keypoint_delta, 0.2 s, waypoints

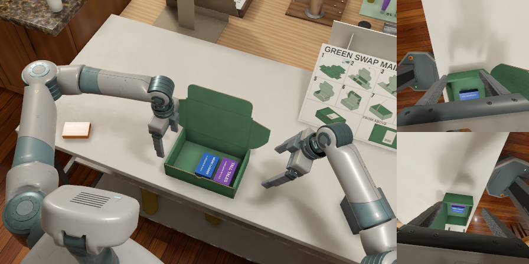R 210 1117 663, -46 87 19, -39 0 -92, 121. L -119 1193 810, 1 100 0, 38 0 92, 100. Base. Camera 1299, -1 82 58, 100 1 0

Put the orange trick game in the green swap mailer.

R499500499503499501501500502 L397509535472501507521500492 B500501500
